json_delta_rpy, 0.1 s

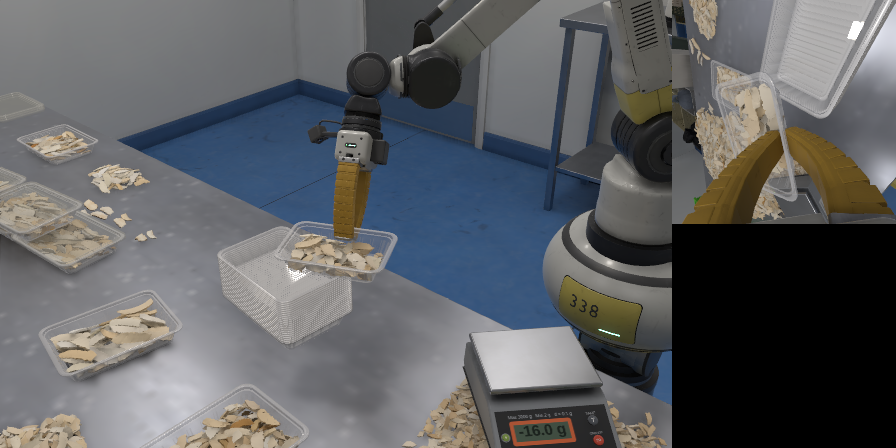R 500 -281 193, 49 24 -84, -76 -37 -54, 0. Camera 1180 393 762, -61 -62 -49, -70 71 -4

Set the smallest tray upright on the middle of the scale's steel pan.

{"arm": {"position": {"x": -1.9, "y": 24.5, "z": -0.1}, "rotation": {"roll": 0.0, "pitch": -0.5, "yaw": 2.2}}}
